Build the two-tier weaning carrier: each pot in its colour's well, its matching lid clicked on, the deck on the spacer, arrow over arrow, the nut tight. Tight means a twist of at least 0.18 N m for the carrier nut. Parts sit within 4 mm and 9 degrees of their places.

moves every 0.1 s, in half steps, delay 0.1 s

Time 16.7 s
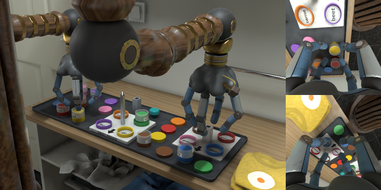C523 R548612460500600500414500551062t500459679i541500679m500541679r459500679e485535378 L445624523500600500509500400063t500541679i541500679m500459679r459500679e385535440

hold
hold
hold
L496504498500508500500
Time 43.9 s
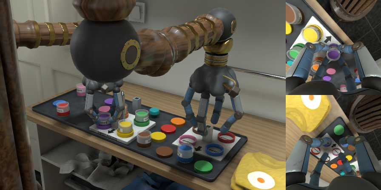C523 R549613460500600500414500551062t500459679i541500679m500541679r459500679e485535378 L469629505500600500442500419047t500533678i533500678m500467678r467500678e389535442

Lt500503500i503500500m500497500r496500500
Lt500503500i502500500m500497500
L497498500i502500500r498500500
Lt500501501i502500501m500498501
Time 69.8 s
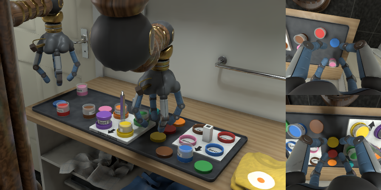C523 R514626490500600500480500598062t500459679i541500679m500541679r459500679e491535390 L421613554500600500404500470062t500540679i541500679m500460679r460500678e390535455

hold
R500500497
hold
R500502497
R502514499500506500500
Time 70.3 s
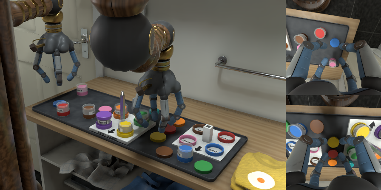C523 R514626490500600500480500598062t500459679i541500679m500541679r459500679e491535390 L421613554500600500404500470062t500540679i541500679m500460679r460500678e390535455

R503528500500510500500
R501534502500508500500
R500534500
R500528497
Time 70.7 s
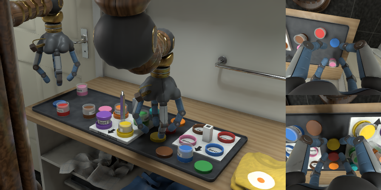C523 R515634491500600499486501599062t500459679i541500679m500541679r459500679e493535393 L421613554500600500404500470062t500540679i541500679m500460679r460500678e390535455

R499522496
R500516497
R500512497
R499504498
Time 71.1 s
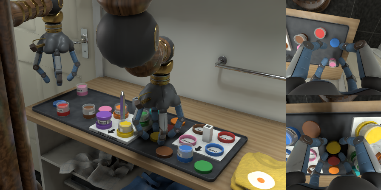C523 R515638490500600500486500599061t500459679i541500679m500540678r459500679e493534394 L421612554500600500404500470062t500540679i541500679m500460679r460500678e390534455

hold
hold
Rt500505500i495500500m500496500r505500500
Rt500511500i490500500m500490500r511500500
Rt500502499i497500499m500497499r504500499
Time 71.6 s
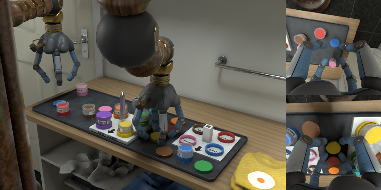C523 R514638490500600500486500599053t500464679i538500679m500537679r462500679e493534394 L421613554500600500404500470062t500540679i541500679m500460679r460500678e390534455

Rt500505498i491500497m500492497r509500497
Rt500507496i488500495m500488495r512500495
hold
Rt500507498
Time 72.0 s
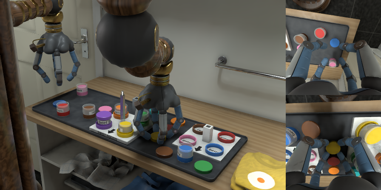C523 R514638490500600499486501599046t500467677i533499677m500532677r467500677e493534394 L421613554500600500404500470062t500540679i541500679m500460679r460500678e390535455

Rm500491497
hold
hold
R500488497
R500474497
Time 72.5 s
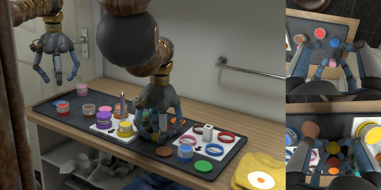C523 R514637490500600499486501599046t500467678i533500677m500532678r467500677e493534393 L421613554500600500404500470062t500540679i541500679m500460679r460500678e390535455

R499458498500506500500
R496450498500514500500
R489448498500524500500
R482448498500530500500
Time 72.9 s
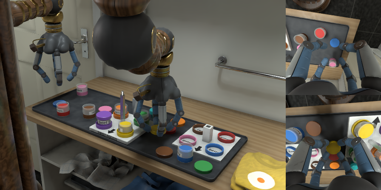C523 R513627490500600500496500600045t500467678i533500677m500532678r467500677e491535390 L421613554500600500404500470062t500540679i541500679m500460679r460500678e390535455

R468454500500532500500
R458462500500534500500
R453466499500534500500
R450468499498534501500
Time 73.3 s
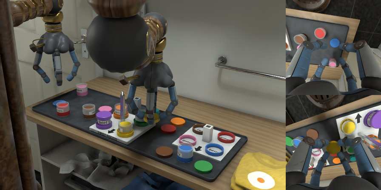C523 R506618491501600500519500598045t500467678i533500677m500532678r467500677e489535388 L421613554500600500404500470062t500540679i541500679m500460679r460500678e390535455

R448472500498532501500
R451472500500532500500
R451472500501532502500
R452474497501532502500
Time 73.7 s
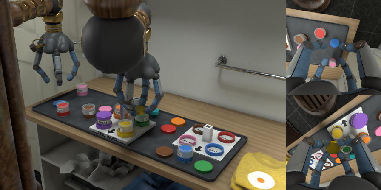C523 R495612491501600500544500590045t500467678i533500677m500532678r467500677e487535387 L421613554500600500404500470062t500540679i541500679m500460679r460500678e390535455

R463482499500524500500
R476492497498516501500
R489498498
hold
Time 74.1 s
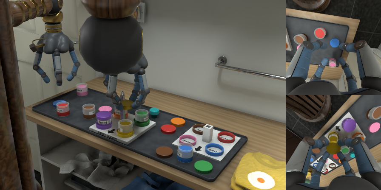C523 R488609491500600500558500581045t500467678i533500677m500532678r467500677e487535387 L421613554500600500404500470062t500540679i541500679m500460679r460500678e390535455

hold
hold
hold
R501514494507502500500
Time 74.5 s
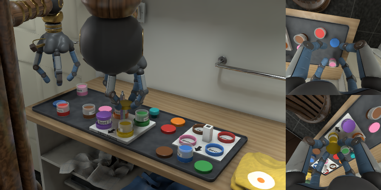C523 R488609491500600499558500581045t500467678i533500677m500532678r467500677e487535387 L421613554500600500404500470062t500540679i541500679m500460679r460500678e390535455

R501532492513502501500
R504548488517500503500
R504554488517500503500
R500546490511500502500
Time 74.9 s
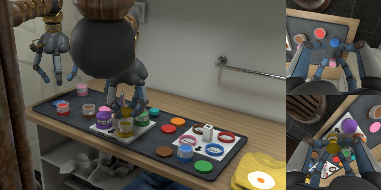C523 R488619490498600510559493581045t500467678i533500677m500532678r467500678e483535380 L421613554500600500404500470062t500540679i541500679m500460679r460500678e390535455

R500530497
R499516506
R498508511499500498500
R497506510486500498500
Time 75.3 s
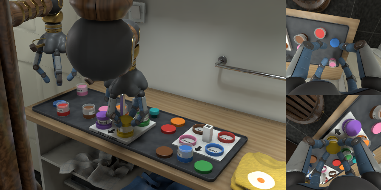C523 R488624491498599511559492581045t500467678i533500677m500532678r467500677e484535381 L421613554500600500404500470062t500540679i541500679m500460679r460500678e390534455

R499506506478500496500
R500502503483500497500
hold
R500498497
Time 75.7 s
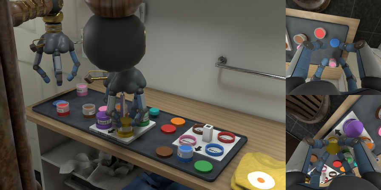C523 R488625492500600500559500581045t500467678i533499677m500532678r467500677e488535389 L421613554500600500404500470062t500540679i541500679m500460679r460500678e390534455

hold
Rt500509496i488501495m500487494r512501495
R501502494t500515493i480501491m500479490r520501491
R503504493t500517492i477500489m500476488r523501489
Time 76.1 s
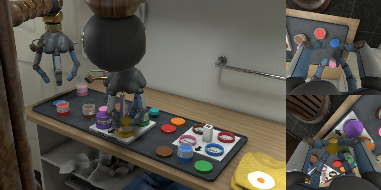C523 R488625492500600500559500581045t500468678i532500677m500532677r468500677e488535389 L421613554500600500404500470062t500540679i541500679m500460679r460500678e390535455

R501506494
R499508496i477500489r523500489
R499512496
R500514497
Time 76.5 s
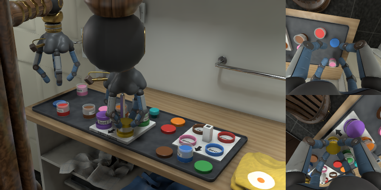C523 R488626491500600500559500581044t500468678i532500677m500532677r468500677e488535389 L421612554500600500404500470062t500540679i541500679m500460679r460500678e390534455

hold
hold
R501504494
R501498494t500512495i483500493m500482492r517500493
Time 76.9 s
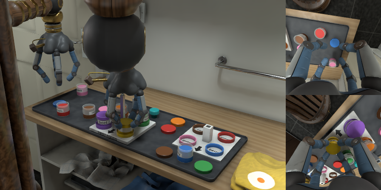C523 R488626491500600500559500581044t500468678i532500677m500532677r468500677e488535389 L421613554500600500404500470062t500540679i541500679m500460679r460500678e390534455

R502498496t500504499i494500498m500493498r506500498 L500498497
Rt500499500i501500500m500501500r499500500
hold
Rt500499499i501500499m500502499r498500499
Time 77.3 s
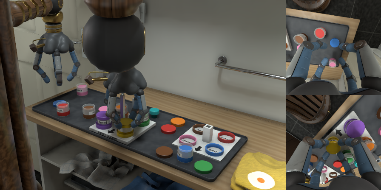C523 R488625491500600500559500581048t500466678i534500678m500534678r466500678e488535389 L421613554500600500404500470062t500540679i541500679m500460679r460500678e390535455

R500500497t500498499i501500499m500502499
Rt500497500i503500500m500503500r497500500
Rt500497500i503500500
hold
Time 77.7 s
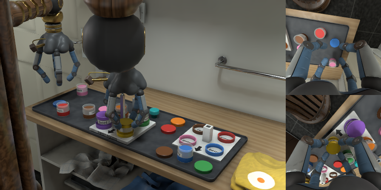C523 R488626491500600500559500581054t500463678i537500677m500536677r464500677e488535389 L421613554500600500404500470062t500540679i541500679m500460679r460500678e390535455

Rt500498501i502500501m500502501r497500501
Rt500498501i502500501m500503501r497500501
Rt500498501i502500501m500503501r497500501
Ri502500501
hold
Rt500499500
R500496497
R500486497
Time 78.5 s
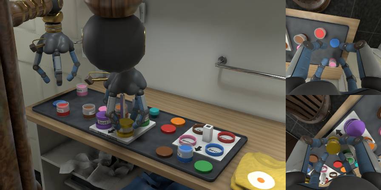C523 R488625491500600500559500581059t500460679i540500679m500539678r461500678e488535389 L421613554500600500404500470062t500540679i541500679m500460679r460500678e390535455

R503474498500498500500i501500500m500502500r499500500
R518464495500494500500
R537460491500488500500
R562476488500478500500
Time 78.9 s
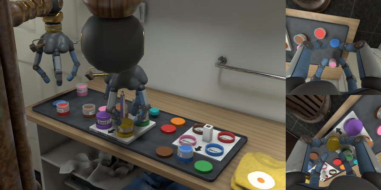C523 R491619491500600500556500583061t500460679i540500679m500541678r460500678e487535387 L421613554500600500404500470062t500540679i541500679m500460679r460500678e390535455

R584496487500468500500
R596508491500466500500
R595512499500468500500
R589514518499468498500
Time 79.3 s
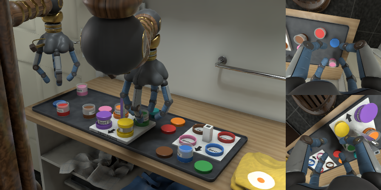C523 R509619489500600500535500594062t500460679i541500679m500541678r460500678e490535388 L421613554500600500404500470062t500540679i541500679m500460679r460500678e390535455

R579514539499466498500
R566512559500466500500
R552510573502468499500
R543510582502468499500e564472587
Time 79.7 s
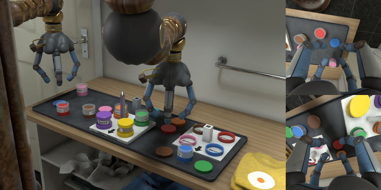C523 R526622500499600500509500600062t500460679i541500679m500541678r460500678e500532403 L421613554500600500404500470062t500540679i541500679m500460679r460500678e390535455

R537512579502468499500e562466588
R529512558502476499500e544472569
R514510534503484500500
R505504514503492500500
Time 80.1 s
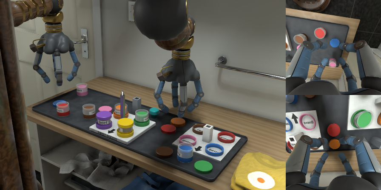C523 R533626515500600499488501599062t500460679i541500679m500541678r460500678e510526418 L421613554500600500404500470062t500540679i541500679m500460679r460500678e389535454

hold
hold
R500500497
R502500499
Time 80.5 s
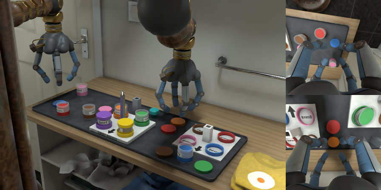C523 R534626516500600500486500599062t500460679i541500679m500541678r460500678e511526418 L421613554500600500404500470062t500540679i541500679m500460679r460500678e389535454

hold
hold
hold
R497514495
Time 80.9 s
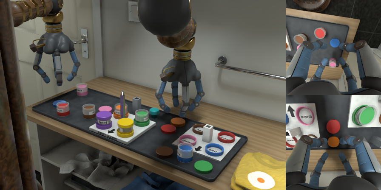C523 R534626517500600500486500599062t500460679i541500679m500541678r460500678e511526418 L421613554500600500404500470062t500540679i541500679m500460679r460500678e389535454

R497530495
R497534495
R499532498
R500528497
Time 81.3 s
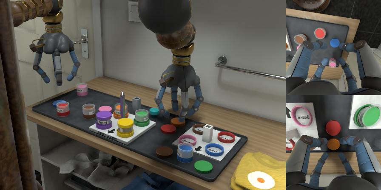C523 R533633516500600500486500599062t500460679i541500679m500541678r460500678e511525421 L421613554500600500404500470062t500540679i541500679m500460679r460500678e389535454

R499522496
R498516494
R498510494
R498504497
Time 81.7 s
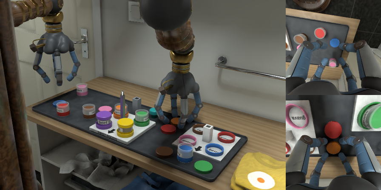C523 R533638516500600500486500599062t500460679i541500679m500541678r460500678e511524423 L421613554500600500404500470062t500540679i541500679m500460679r460500678e389535454

hold
hold
hold
Rt500505500i495501500m500496500r505500500
Rt500510500i489501500m500490500r510500500
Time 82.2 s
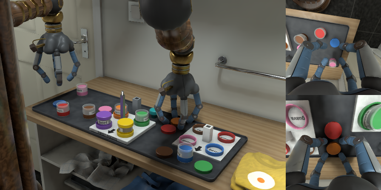C523 R533638516500600500486500599061t500460679i540499679m500541678r460500678e511524423 L421613554500600500404500470062t500540679i541500679m500460679r460500678e390535454

Rt500508500i493500500m500493500r507500500
R500502497t500503499i494500499m500495499r504500499
Rt500505498i490500496m500492497r508500497
Rt500507496i487500494m500489495r511500495
Rt500507497i489500496m500490496
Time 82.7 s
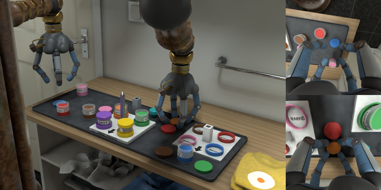C523 R533638516500600500486500599046t500467678i533500678m500533678r467500678e511524423 L421613554500600500404500470062t500540679i541500679m500460679r460500678e389535454

hold
hold
R499488496
R498474497
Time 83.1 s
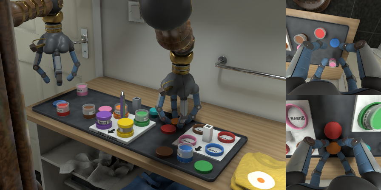C523 R533637516500600500486500599046t500468678i533500678m500533678r468500678e511525422 L421613554500600500404500470062t500540679i541500679m500460679r460500678e389535454

R490456500500504500500
R478442501500512500500
R457436501500520500500
R437436505500526500500
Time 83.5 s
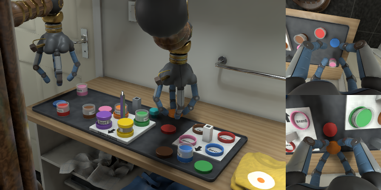C523 R528625516500600501495499600046t500468678i533500678m500533678r468500678e508527417 L421613554500600500404500470062t500540679i541500679m500460679r460500678e389535454

R425442509498528501500
R422444511498528501500
R421446509497528500500
R423446508498530501500
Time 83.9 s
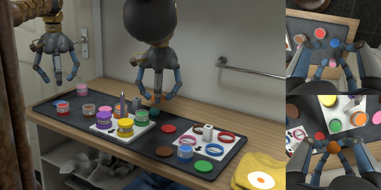C523 R509611519500600500519500598045t500468678i533500678m500533678r468500678e502529415 L421613554500600500404500470062t500540679i541500679m500460679r460500678e390535454

R423446508500530500500
R421446509500528500500
R420448508498528501500
R423458508500528503500
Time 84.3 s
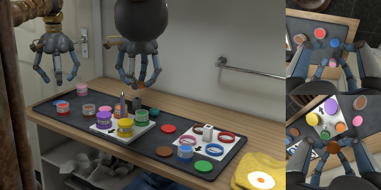C523 R493601521501600500539500592045t500468678i533500678m500533678r468500678e498529417 L421613554500600500404500470062t500540679i541500679m500460679r460500678e390535454

R435500509501528502500
R455540505500528500500
R477550499498522501500
R493540497501514502500
